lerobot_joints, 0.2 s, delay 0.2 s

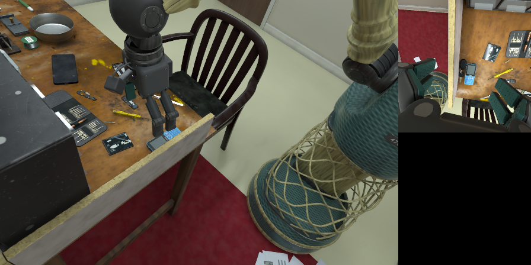R joints 144 21 -7 78 -10 -69 -3, 785 -501 208, -9 8 -99, -20 -98 -6, 112. Torso joints 456. Camera 1042 -231 616, -57 -30 -76, -67 71 21
{"j1.pos": 143.6, "j2.pos": 21.4, "j3.pos": -7.4, "j4.pos": 78.5, "j5.pos": -10.3, "j6.pos": -68.9, "j7.pos": -2.6, "grip.pos": 100, "t1.pos": 456.3}

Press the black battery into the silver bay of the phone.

{"j1.pos": 142.5, "j2.pos": 18.6, "j3.pos": -16.6, "j4.pos": 73.3, "j5.pos": -4.3, "j6.pos": -67.4, "j7.pos": -11.3, "grip.pos": 100, "t1.pos": 456.0}
